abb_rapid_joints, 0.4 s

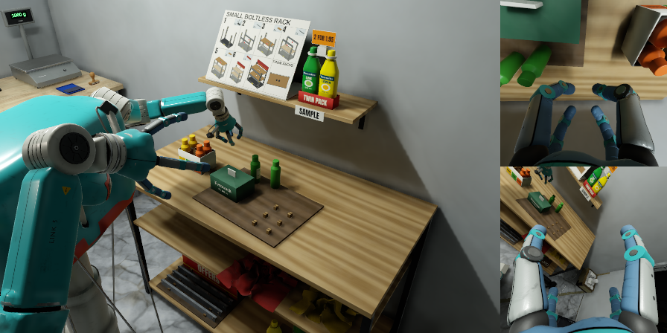R joints 69 40 -18 127 82 -78 111, 372 -33 560, 31 83 -46, 94 -33 5, 126, tips 0 -73 123, 72 0 123, 0 72 123, -72 0 123. L joints -31 57 38 99 47 -83 2, 203 749 181, 15 37 -92, -90 -33 -28, 38, tips 0 26 123, 26 0 123, 0 -26 123, -26 0 123. Torso joints 562. Base. Camera 675 -564 905, -25 81 -52, 96 28 -1
T_ROB_R: MoveAbsJ [68.7,40.0,-18.0,127.1,82.3,-77.6,110.5], vmax, fine, tool0;
T_ROB_R: g_MoveTo 126.1;
T_ROB_R: Set_thumb [0.0,-72.6,123.2];
T_ROB_R: Set_index [72.4,0.0,123.3];
T_ROB_R: Set_middle [0.0,72.4,123.3];
T_ROB_R: Set_ring [-72.4,0.0,123.3];
T_ROB_L: MoveAbsJ [-30.9,56.7,38.4,99.2,47.3,-82.6,2.0], vmax, fine, tool0;
T_ROB_L: g_MoveTo 38.3;
T_ROB_L: Set_thumb [0.0,25.9,122.9];
T_ROB_L: Set_index [25.8,0.0,123.1];
T_ROB_L: Set_middle [0.0,-25.8,122.9];
T_ROB_L: Set_ring [-25.8,0.0,123.1];
Set_torso [562.2];
Set_base [0.0,0.0,0.0];

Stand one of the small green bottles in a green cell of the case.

T_ROB_L: MoveAbsJ [-12.1,64.9,27.0,82.4,57.9,-93.3,0.2], vmax, fine, tool0;
T_ROB_L: g_MoveTo 38.5;
T_ROB_L: Set_thumb [0.0,26.1,123.0];
T_ROB_L: Set_index [26.4,0.0,122.8];
T_ROB_L: Set_middle [0.0,-25.9,122.9];
T_ROB_L: Set_ring [-25.7,0.0,123.1];
Set_base [0.1,0.0,0.0];
